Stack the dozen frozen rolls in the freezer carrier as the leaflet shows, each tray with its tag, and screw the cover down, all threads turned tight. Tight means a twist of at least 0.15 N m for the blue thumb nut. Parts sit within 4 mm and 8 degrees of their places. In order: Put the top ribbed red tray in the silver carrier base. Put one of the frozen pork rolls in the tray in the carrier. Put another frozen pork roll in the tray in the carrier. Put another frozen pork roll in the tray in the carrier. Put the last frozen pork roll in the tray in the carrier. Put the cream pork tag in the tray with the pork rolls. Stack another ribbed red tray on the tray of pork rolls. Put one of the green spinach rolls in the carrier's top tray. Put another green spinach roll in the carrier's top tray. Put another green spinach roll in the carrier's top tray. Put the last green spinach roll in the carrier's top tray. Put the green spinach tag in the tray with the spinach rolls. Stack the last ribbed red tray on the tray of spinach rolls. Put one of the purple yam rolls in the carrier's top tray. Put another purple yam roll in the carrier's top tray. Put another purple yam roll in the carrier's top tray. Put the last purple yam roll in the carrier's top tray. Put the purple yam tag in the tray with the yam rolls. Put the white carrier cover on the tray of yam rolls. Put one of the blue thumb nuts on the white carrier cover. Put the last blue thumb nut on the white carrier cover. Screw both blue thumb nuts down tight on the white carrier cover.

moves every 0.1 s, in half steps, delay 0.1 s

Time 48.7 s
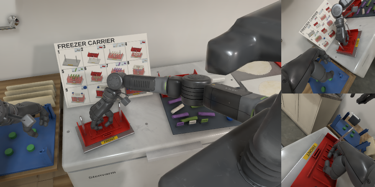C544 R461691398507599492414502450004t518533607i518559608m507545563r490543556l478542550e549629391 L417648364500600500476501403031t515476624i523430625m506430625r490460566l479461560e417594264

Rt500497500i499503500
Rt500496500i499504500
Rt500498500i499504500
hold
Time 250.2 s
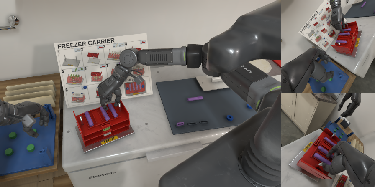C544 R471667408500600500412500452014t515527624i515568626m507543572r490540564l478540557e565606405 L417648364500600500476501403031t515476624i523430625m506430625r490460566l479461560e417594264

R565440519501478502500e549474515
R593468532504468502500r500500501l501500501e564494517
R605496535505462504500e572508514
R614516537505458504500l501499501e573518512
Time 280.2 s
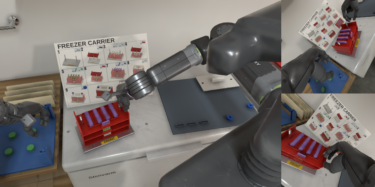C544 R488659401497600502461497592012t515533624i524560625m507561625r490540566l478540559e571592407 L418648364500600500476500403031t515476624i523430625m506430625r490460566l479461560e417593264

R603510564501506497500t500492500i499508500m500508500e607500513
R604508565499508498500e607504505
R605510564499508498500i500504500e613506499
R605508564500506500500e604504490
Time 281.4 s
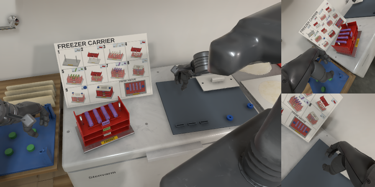C544 R549665440499600502474497596028t515526625i524568625m507569625r490540566l478540559e631595400 L418647364500600500476500403031t515476624i523430625m506430625r490460566l479461560e417594264

R603510564502506499500
R603510564500508500500
R603510564500508500500
R603508564502506499500e532504476
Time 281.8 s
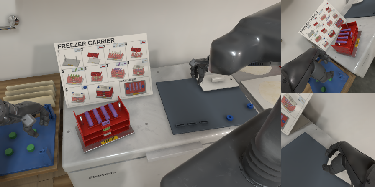C544 R569668453500600502478498598028t515526625i524568625m507569625r490540566l478540559e642598392 L418648364500600500476500403031t515476624i523430625m506430625r490460566l479461560e417594264

R601510565502506499500e525500481
R601512565502506499500e517500486
R600518563501506497500
R587526555502506499500
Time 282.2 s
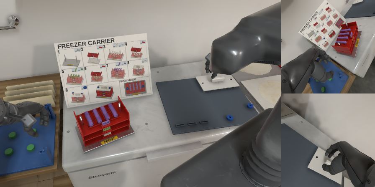C544 R589670466500600502482498598028t515526625i524568625m507569625r490540566l478540559e647598388 L418648364500600500476500403031t515476624i523430625m506430625r490460566l479461560e417594264

R556544533
R523548513
R506530501
hold
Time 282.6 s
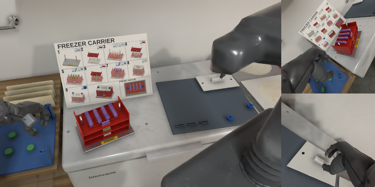C544 R602678474501600502485498599028t515526625i524568625m507569625r490540566l478540559e647600389 L418648364500600500476500403031t515476624i523430625m506430625r490460566l479461560e417594264

hold
R499496498
hold
R495504496500496500500
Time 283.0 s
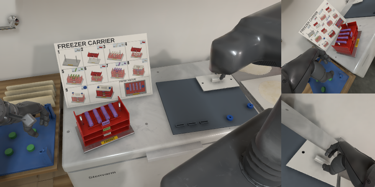C544 R602680474501600503485497599028t515526625i524568625m507569625r490540566l478540559e646600389 L418648364500600500476500403031t515476624i523430625m506430625r490460566l479461560e417594264

R490514492500492500500
R490524492
R497528495
R501522497
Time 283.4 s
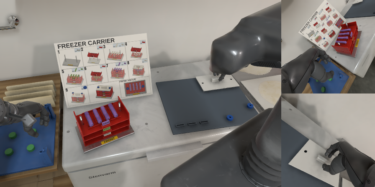C544 R601682474501600503481497598028t515526625i524568625m507569625r490540566l478540559e646601390 L418648364500600500476500403031t515476624i523430625m506430625r490460566l479461560e417594264

hold
hold
R499496498t500503500i500499500m500498500
Rt500506500i500495500m500495500
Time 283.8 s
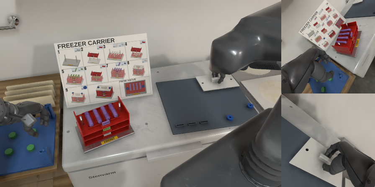C544 R601686474501600503481497598028t515526625i524568625m507569625r490540566l478540559e645602390 L418648364500600500476500403031t515476624i523430625m506430625r490460566l479461560e417594264

Rt500506500
Rt500506500i500495500m500495500
Rt500505500i500495500m500495500
Rt500505500i500495500m500495500
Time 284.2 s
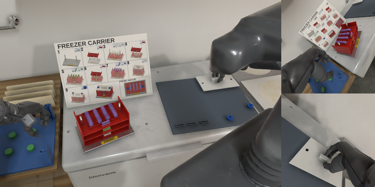C544 R601685474501600503481497598016t515532625i524563625m507563625r490540566l478540559e645602391 L418648364500600500476500403031t515476624i523430625m506430625r490460566l479461560e417594264

Rt500501499i500495500m500498500
Rt500508497i499497499m500497498
Rt501517494i498494498m499494497r500500497l501500498
Rt503526490i498491496m499490495
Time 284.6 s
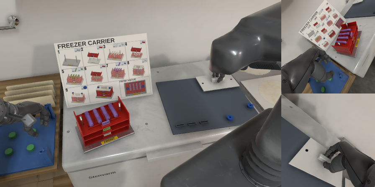C544 R601685474501600503481497598013t515533625i524560626m507561625r490540566l478540559e645602391 L418648364500600500476500403031t515476624i523430625m506430625r490460566l479461560e417594264

Rt503524491i498490496r500500497l501500497
Ri498489496r500500497
Rm499489495r500500497l500500498
Rr500500497l500500498
hold
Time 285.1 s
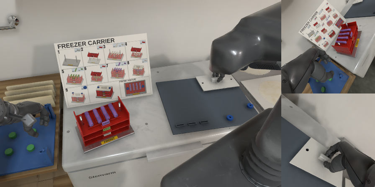C544 R601686474501600503481497598011t515535624i523561625m506561625r490540562l479540556e645602391 L418648364500600500476500403031t515476624i523430625m506430625r490460566l479461560e417594264

Rr500501497l500501498
hold
hold
R498496497r500501498l500501498
R497496495
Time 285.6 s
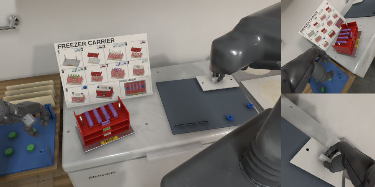C544 R601686474501600503481497598011t515535624i523561625m505561625r490541558l479541553e645602391 L418648364500600500476500403031t515476624i523430625m506430625r490460566l479461560e417594264

hold
Rt502522492m500490496r499501499
hold
hold
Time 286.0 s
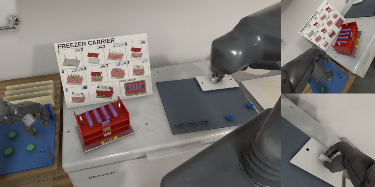C544 R600686473501600503481497598011t515535624i523561625m505561625r490542557l478542551e645602390 L418648364500600500476500403031t515476624i523430625m506430625r490460566l479461560e417594264

R499468498
R494442494500498500500
R465430480
R433442461499496498500
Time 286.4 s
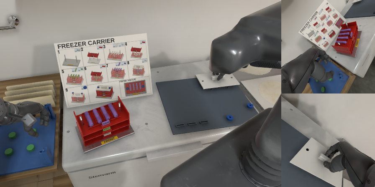C544 R600681473501600503481497598011t515535624i523561625m506561625r490542556l478542551e646601389 L418648364500600500476500403031t515476624i523430625m506430625r490460566l479461560e417594264

R409452450499494498500e492486510
R401462446500494500500e484486516
R398468445500494500500e477486520
R399472442498494501500e471490524
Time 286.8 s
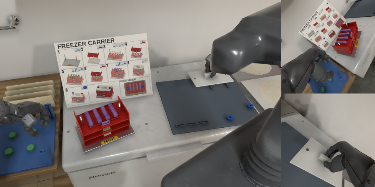C544 R584671465501600503478498597011t515535624i523561625m506561625r490542556l478542551e646598390 L418647364500600500476500403031t515476624i523430625m506430625r490460566l479461560e417594264

R400470444498494501500e463488527
R400472444e456486532
R400472444500494500500e450486533
R400472444500494500500e446486534
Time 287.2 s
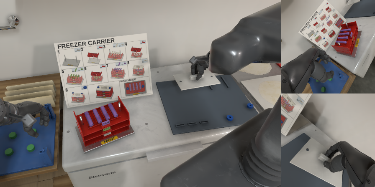C544 R564666454501600502474498597011t515535624i523561625m506561625r490542556l478542551e639596395 L418648364500600500476500403031t515476624i523430625m506430625r490460566l479461560e417594264

R400472444498494501500e438486534
R400472444498494501500e431484534
R400472444498494501500e423480532
R399470442500494500500
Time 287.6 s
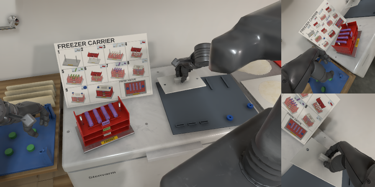C544 R545661443500600502471498596011t515535624i523561625m506561625r490542556l478542551e627593402 L418648364500600500476500403031t515476624i523430625m506430625r490460566l479461560e417594264

R402470443500494500500
R403470445498494501500
R404472446498494501500e410480517
R401472446e402478512
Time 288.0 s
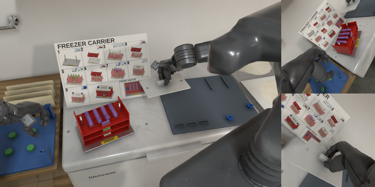C544 R524656432500600501467499594011t515535624i523561625m506561625r490542556l478542551e611590407 L418648364500600500476500403031t515476624i523430625m506430625r490460566l479461560e417594264

R401470446500494500500e401476506
R403472445500494500500e402484501
R403470445500494500500e400486495
R403472445498494501500e398488488
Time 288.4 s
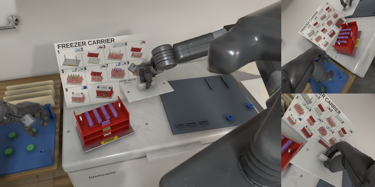C544 R504650422500600501463499593011t515535624i523561625m506561625r490542556l478542551e591585409 L417648364500600500476500403031t515476624i523430625m506430625r490460566l479461560e417594264

R403472445e400490483
R401472446499494503500e400488476
R403476445501494502500
R403484445501494502500
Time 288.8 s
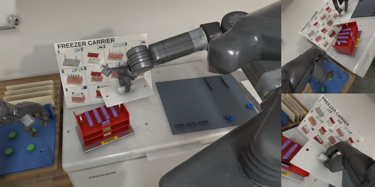C544 R484646411500600500460500592011t515535624i523561625m506561625r490542556l478542551e571583405 L417648364500600500476500403031t515476624i523430625m506430625r490460566l479461560e417594264

R406502445500494500500
R415522451e410520459
R441540465499496503500t501521492m500489495r500501499e437524470
R469548482
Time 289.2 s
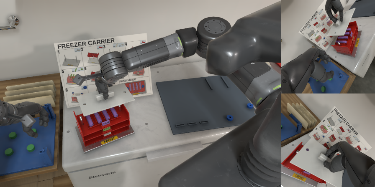C544 R465646400500600500457500590011t515535624i523561625m506561625r490542556l478542551e552585398 L417648364500600500476500403031t515476624i523430625m506430625r490460566l479461560e417594264

R495536496
R503514501
hold
hold
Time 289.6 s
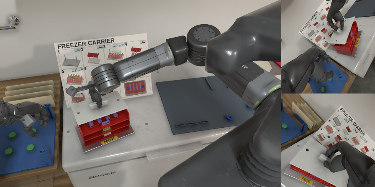C544 R461653398499600500456500590011t514535624i523561625m506561625r490543556l478542551e548589396 L417648364500600500476500403031t515476624i523430625m506430625r490460566l479461560e417593264

hold
hold
hold
R506498501
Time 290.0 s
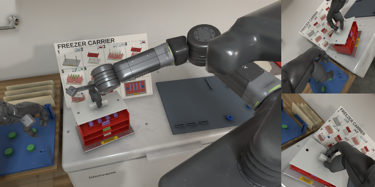C544 R460653398499600500456500590011t514535624i523561625m506561625r490543556l478542551e548589396 L417648364500600500476500403031t515476624i523430625m506430625r490460566l479461560e417593264

R508498502
hold
hold
R502496499
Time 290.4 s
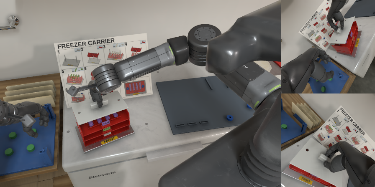C544 R461653398499600500456500590011t514535624i523561625m506561625r490543556l478542551e549589397 L417648364500600500476500403031t515476624i523430625m506430625r490460566l479461560e417593264

hold
R503498498502500499500
R505504497502502499500
R505508497503502498500
R504510495503502498500
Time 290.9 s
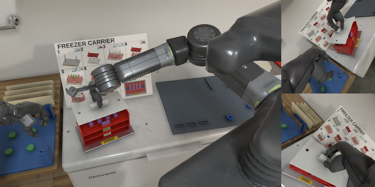C544 R461654398499600501456499590011t514535624i523561625m506561625r490543556l478542551e548589396 L417648364500600500476500403031t515476624i523430625m506430625r490460566l479461560e417593264

R504508495
R505508497
R504508499
R504508499
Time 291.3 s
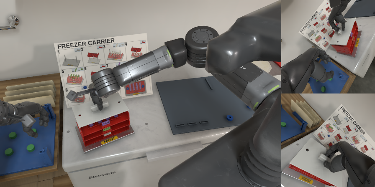C544 R461656398501600502457498590011t514535624i523561625m506561625r490543556l478542551e547590396 L417648364500600500476500403031t515476624i523430625m506430625r490460566l479461560e417593264

R502508499
R502510499
R502510499
R504508499
